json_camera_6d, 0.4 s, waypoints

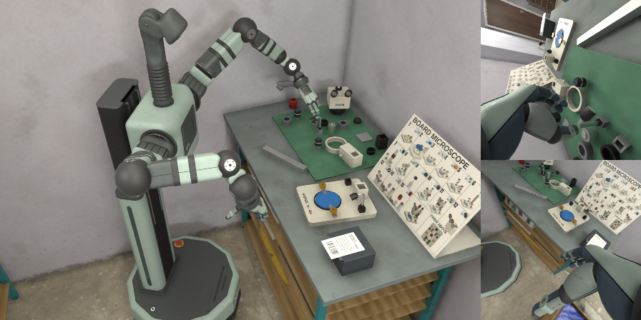R 9 158 1303, -43 59 68, 84 -3 55, 81, tips 13 -10 103, 18 89 104, 3 90 105, -11 90 102. L 306 -210 1910, 43 59 68, -31 -61 73, 33, tips 12 -16 104, 20 -62 105, 6 -62 105, -8 -34 56. Base. Camera 1209, -4 -77 -64
{"right": {"position": [0.009, 0.158, 1.303], "rotation": [-0.348, -0.806, 0.480, 0.836, -0.034, 0.548], "gripper": 0.081, "thumb": [0.013, -0.010, 0.103], "index": [0.018, 0.089, 0.104], "middle": [0.003, 0.090, 0.105], "ring": [-0.011, 0.090, 0.102]}, "left": {"position": [0.306, -0.210, 1.910], "rotation": [-0.847, 0.526, 0.078, -0.310, -0.608, 0.730], "gripper": 0.033, "thumb": [0.012, -0.016, 0.104], "index": [0.020, -0.062, 0.105], "middle": [0.006, -0.062, 0.105], "ring": [-0.008, -0.034, 0.056]}, "base": [0.000, 0.000, 0.000]}

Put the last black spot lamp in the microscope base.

{"right": {"position": [0.009, 0.158, 1.303], "rotation": [-0.347, -0.806, 0.479, 0.835, -0.033, 0.549], "gripper": 0.081, "thumb": [0.013, -0.010, 0.103], "index": [0.018, 0.089, 0.104], "middle": [0.003, 0.089, 0.105], "ring": [-0.011, 0.090, 0.102]}, "left": {"position": [0.306, -0.175, 1.940], "rotation": [-0.836, 0.542, 0.087, -0.310, -0.597, 0.740], "gripper": 0.033, "thumb": [0.012, -0.016, 0.104], "index": [0.020, -0.062, 0.105], "middle": [0.006, -0.062, 0.105], "ring": [-0.008, -0.034, 0.056]}, "base": [0.000, 0.000, 0.000]}
